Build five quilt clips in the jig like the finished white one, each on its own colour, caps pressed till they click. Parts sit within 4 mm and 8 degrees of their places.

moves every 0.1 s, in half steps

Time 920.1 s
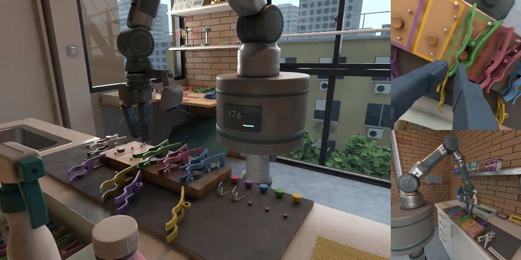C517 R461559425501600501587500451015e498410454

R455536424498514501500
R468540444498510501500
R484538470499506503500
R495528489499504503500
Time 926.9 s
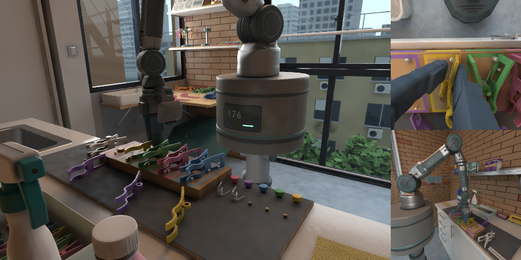C517 R467571451501600499556499417015e488414462

R504450498
R507438497
R520444482500496500500
R535460463498488499500
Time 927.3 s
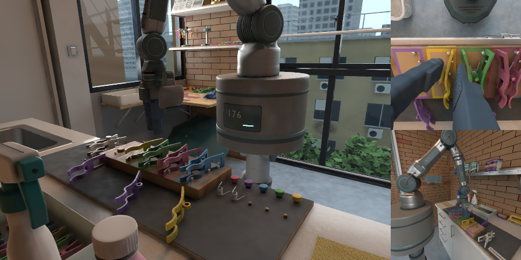C517 R470560448501600499558499419022e496406464

R554474440498472499500
R566482425498458499500
R575490417498450496500
R577494418497446494500
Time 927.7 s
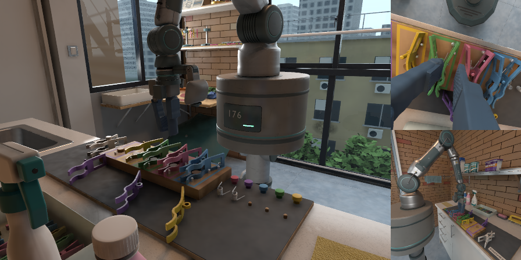C517 R483557432503600499580497440022e506403456

R575498418496446495500
R573502418497446495500
R574506418497446495500
R575510418498446494500
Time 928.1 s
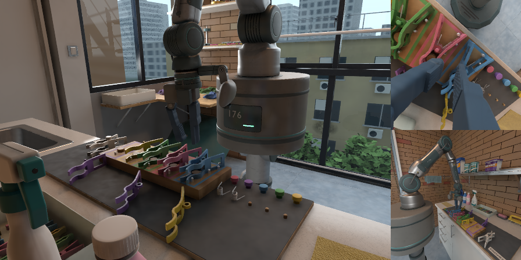C517 R498558414506600500597494476022e515404445

R575512420499446496500
R573516421497446496500
R574522421497446494500
R569528423500448494500
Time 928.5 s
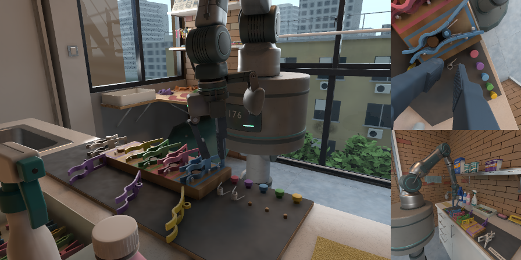C517 R514562397509600503598491516022e524410433

R562534431500456496500
R553540442499466496500
R536538463499480498500
R518530481498490499500
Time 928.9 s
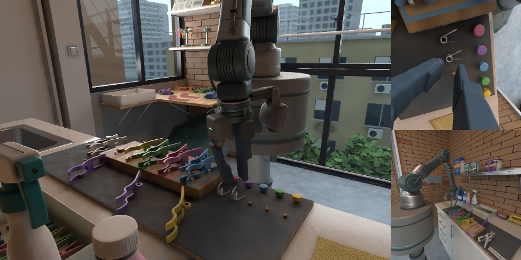C517 R523571386509599506593489536022e531419422

R507520494
R503512499
hold
R499500502
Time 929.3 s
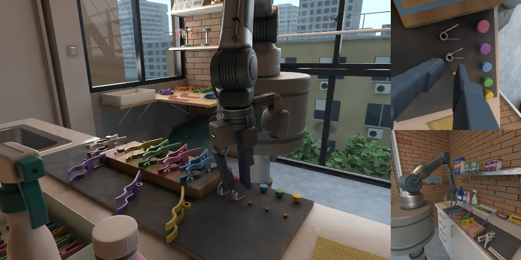C517 R524573385510599505592489537022e531422420

hold
hold
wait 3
R496498505
hold
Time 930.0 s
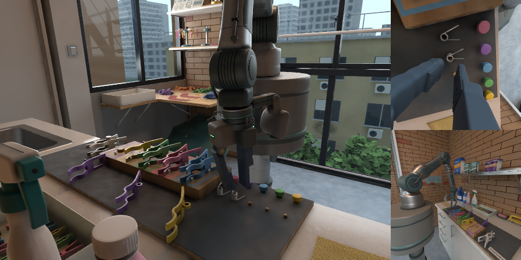C517 R523573386510599505592489537022e531422420

hold
hold
R498508506
R497520507
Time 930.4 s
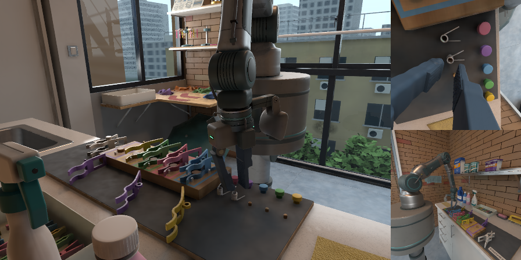C517 R523575386510599505592489537022e530422420

R498528506498502499500
R498530504
R499524502
R497516501
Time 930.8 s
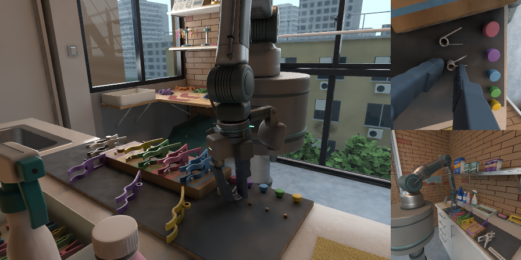C517 R523581386510599504593489536022e529427417

R497508501
R499504504
hold
hold
R499498502500500500487
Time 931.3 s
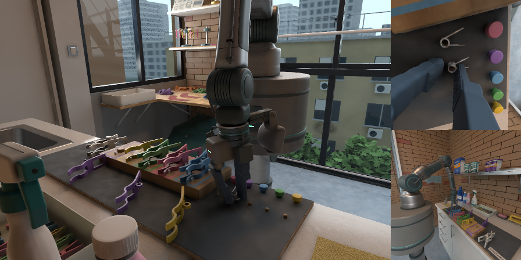C517 R522582386510599504593489536022e528428416

hold
hold
hold
R500496504
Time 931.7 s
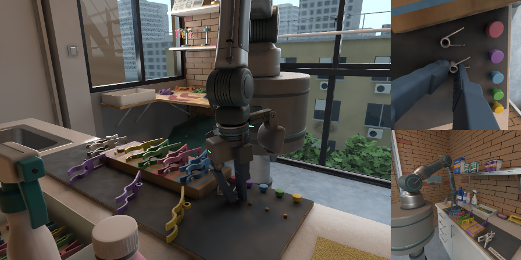C517 R522582386510599504593489536013e528429416

R500486504500500500496
R500472504
R498452506
R492436510
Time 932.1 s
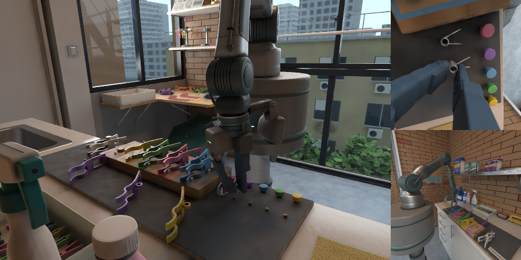C517 R522575387510599504593489536013e529424419

R472434527501500498500
R450440549
R434452562
R429462569500502500500
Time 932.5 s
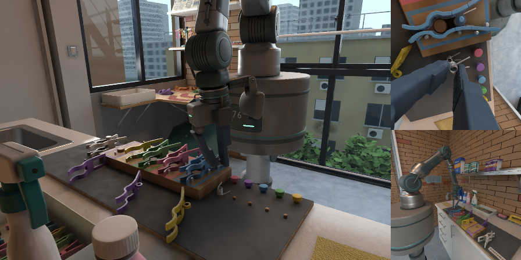C517 R511564397511599504592488536013e524414429

R426472572
R426478574503502499500
R424482574
R424486574502502501500
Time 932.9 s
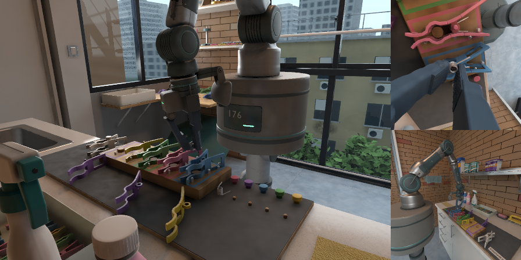C517 R496559412513599504593487535013e514409440

R425488574502502501500
R425492574502502501500
R423494574502502501500
R424496574
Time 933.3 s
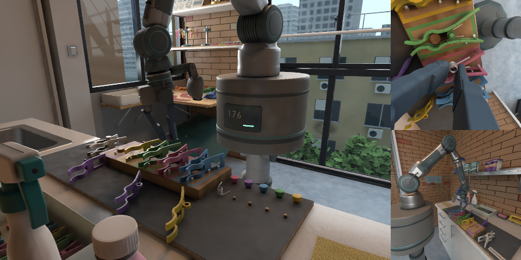C517 R479558427513599504593486533013e504408450

R425500573502502501500
R425506571
R432512567
R441514558502500501500
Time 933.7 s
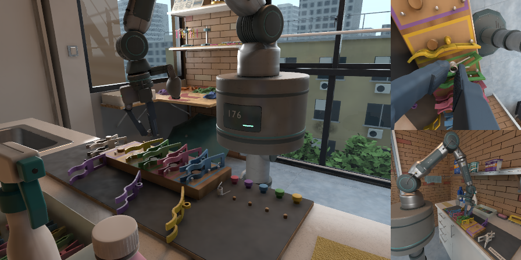C517 R464560442514599504593486532013e494410460

R458514540
R477514524
R490512511
R498508506
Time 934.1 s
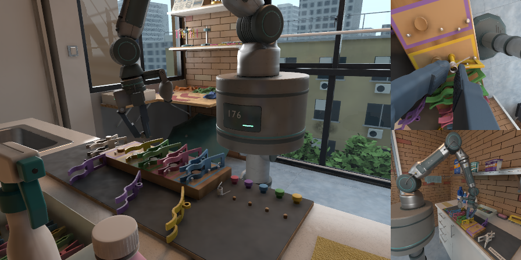C517 R459563447514599505593485532013e489413463

R501504503
hold
hold
R503498499
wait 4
R504498499
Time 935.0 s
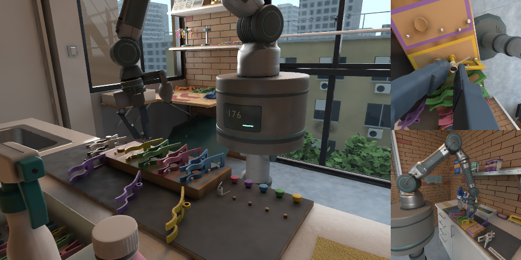C517 R459564447514599505593486533013e488414463

R507498498
hold
hold
hold
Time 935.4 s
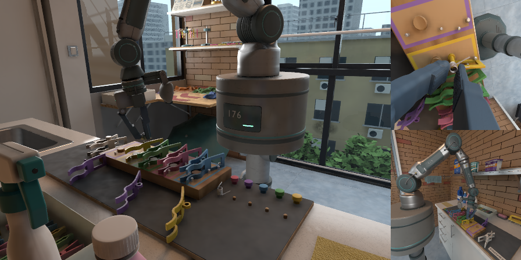C517 R459564447514599505593486533013e488414463

R504502501
R506508502
R506510502
R504508501
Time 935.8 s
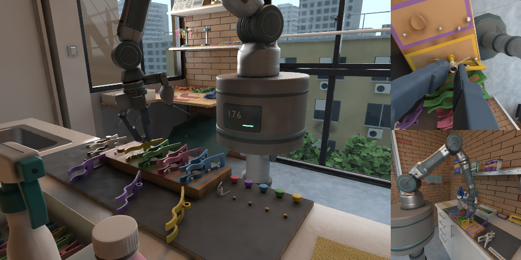C517 R460566447514599505593486533013e488415462

hold
R504502501
hold
hold
hold
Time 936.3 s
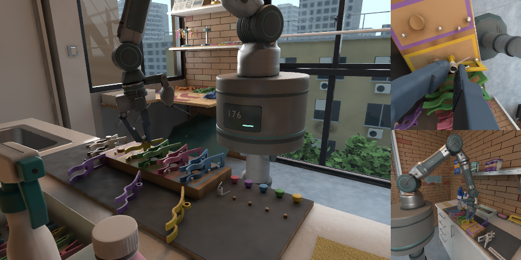C517 R460566447514599505593486533013e487415462

R502498501500500500510
R502498501500500500509
hold
hold
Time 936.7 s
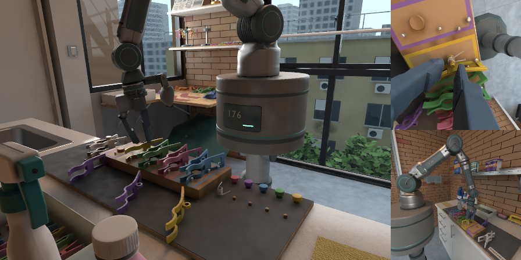C517 R460566447514599505593485532022e487415462

R504492499500500500493
R505480498
R514470479500502500500
R527468452499506502500
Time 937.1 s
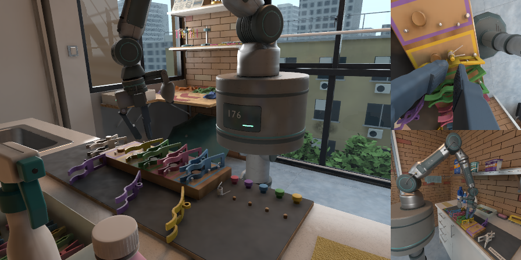C517 R461562444514599505594486531015e489413462

R540474427499510504500
R551482409498512506500
R553488401498516508500
R553494401498516508500
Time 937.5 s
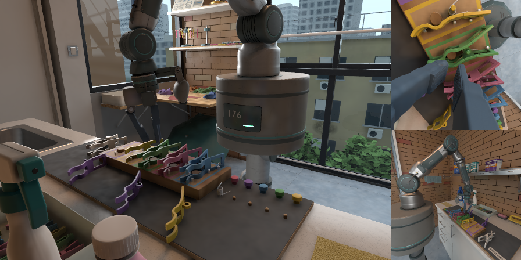C517 R471559424509600503597490522015e499410452

R554498400496516507500
R555504399497516505500
R553508400497518506500
R552512401497518506500
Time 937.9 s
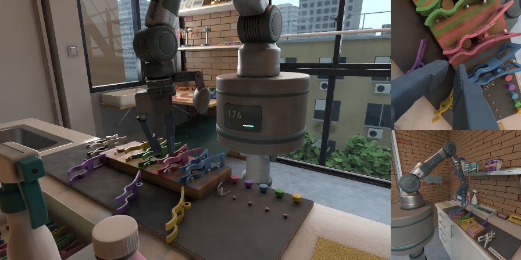C517 R482561403504600501599496510015e508412440

R550518405497516506500
R548526414497512506500
R538528430498510506500
R524526455
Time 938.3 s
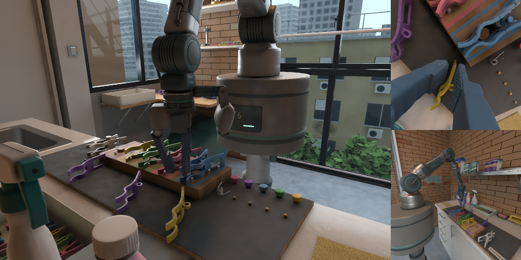C517 R491567386500600501600500501015e516419429

R512522478
R504514494
R502508500
R500502502
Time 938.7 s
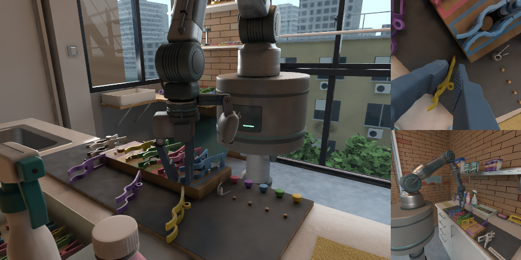C517 R492570384500600501600500501015e516422426

hold
hold
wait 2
R498498504
hold
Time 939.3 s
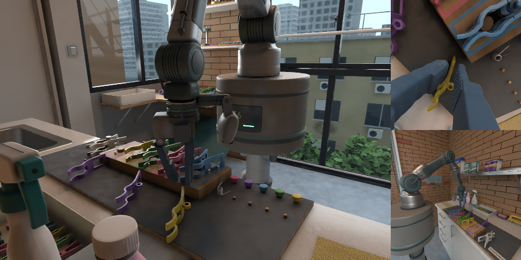C517 R492570384500600500600500501015e516422426

hold
hold
R500508504
R500522504
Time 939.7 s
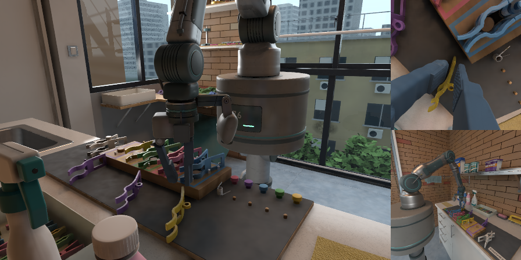C517 R491571384500600500600500501015e516423426

R500532504
R498532502
R498526502
R498518502
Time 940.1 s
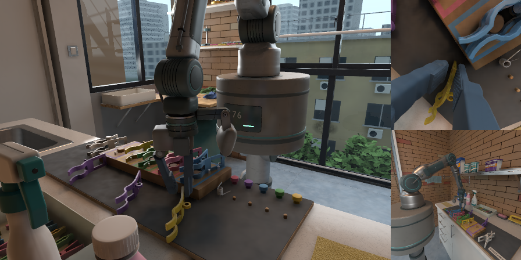C517 R491578384500600501600500501015e514428423

R500508502
R500504502
hold
hold
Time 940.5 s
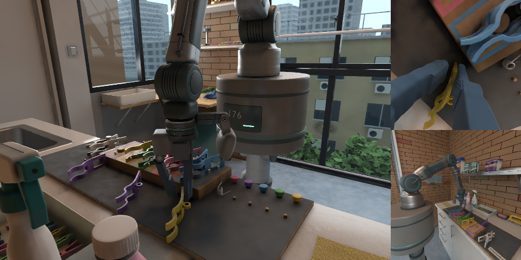C517 R491579384500600500600500501015e513430422

R500498502500502500485
hold
R502498502500500500500
hold
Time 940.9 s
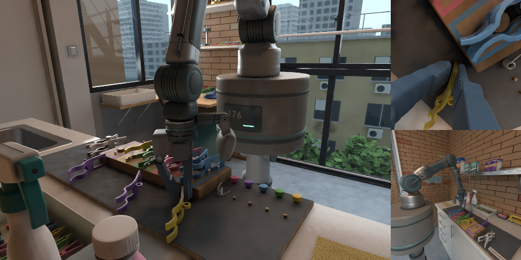C517 R491580384500600501600500500005e513430422

hold
hold
R500494502
R500484502
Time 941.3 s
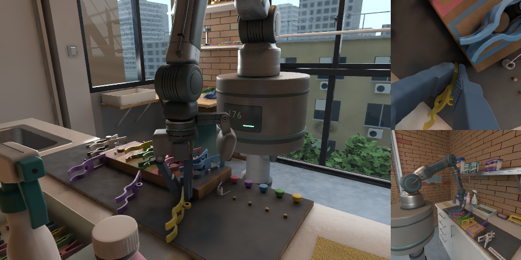C517 R491579384500600501600500500004e514430422

R500468504
R500446506
R496426514
R486424538500504500500
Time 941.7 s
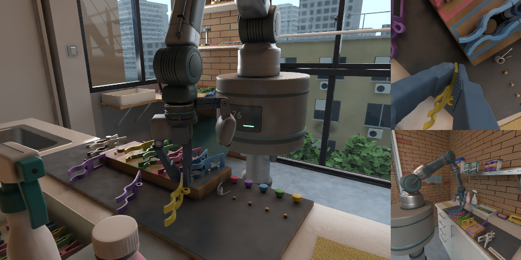C517 R490569385500600500600500500004e516421427

R475432566500510500500
R464448588500514498500
R460460599502516498500
R459472602502516500500
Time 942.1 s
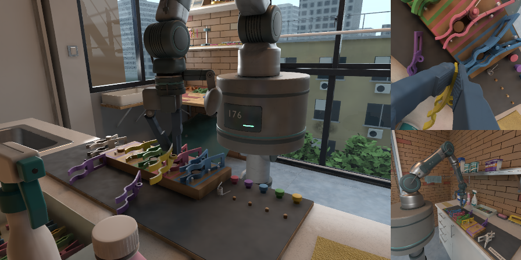C517 R484558402501600500600499491004e513410440

R458480604502516500500
R458486605502516500500
R458490605500516500500
R460494606500516500500
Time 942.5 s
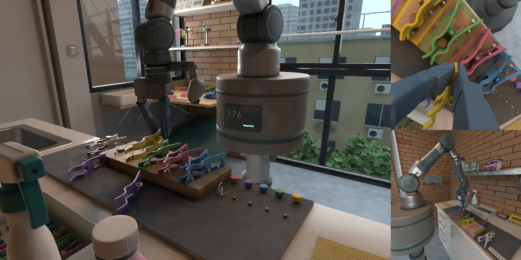C517 R475554424501600499598498480004e506404453

R458498606502516500500
R459502606502514500500
R459506604502514499500
R462512599502514499500
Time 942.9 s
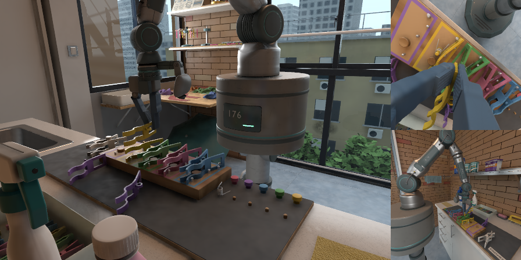C517 R466555446502600499595497469004e499403466

R465516587503512501500
R476518564
R488518541
R494514519501502502500
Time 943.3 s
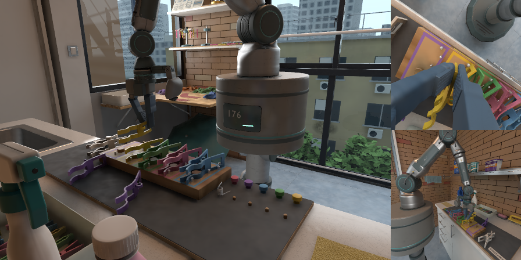C517 R460559460502600499593498464004e492405473

R498510507
R501506504500500500500
hold
hold
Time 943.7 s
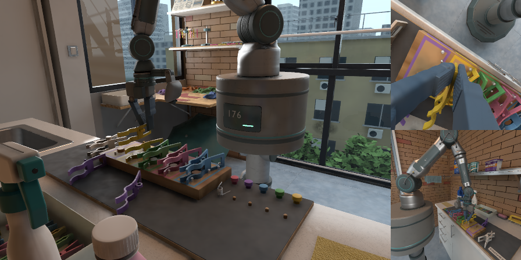C517 R460561461502600499593498463004e491407474

hold
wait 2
R504498499
hold
R504496499
